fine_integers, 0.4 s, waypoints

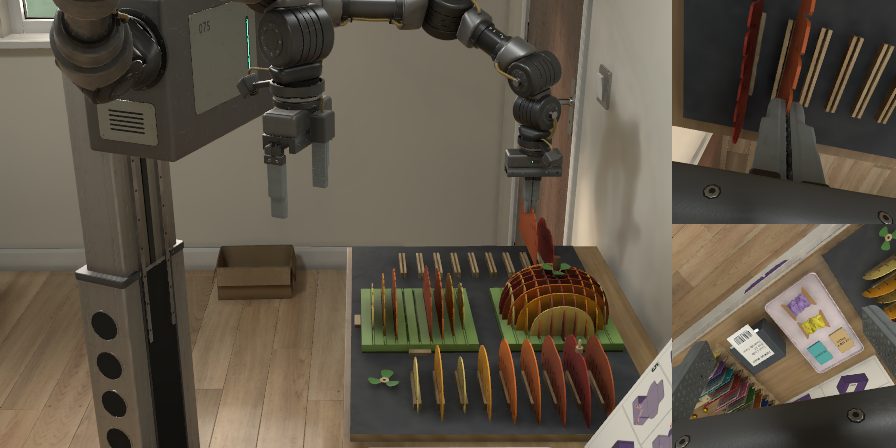R 454 -355 448, 0 0 -100, 0 100 0, 110. L 586 440 157, 0 0 -100, -92 -40 0, 1. Base. Camera 984 -1385 888, -39 84 -39, 91 42 -2
45430,-35495,44832,-9,-31403,7,11000,58586,43995,15711,-26274,17203,7,111,0,0,0

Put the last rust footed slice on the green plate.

45391,-35540,44832,-6,-31411,3,11000,56424,39273,21952,-26299,17212,56,16,-3,0,-3
